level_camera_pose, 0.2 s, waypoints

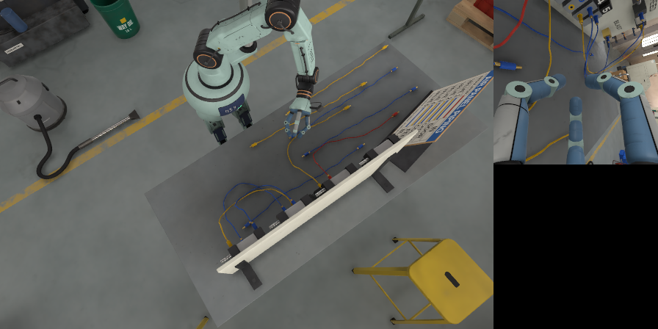R 111 1106 564, -25 36 -90, -88 -47 6, 29, tips 0 -23 147, 19 11 146, -20 11 146. Base. Camera 2083, -8 93 36, 100 8 0
R528776391475536410412453506029t500500500i500500500m500500500 B500500500

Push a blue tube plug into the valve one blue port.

R530776398461541417413454518029i499500500
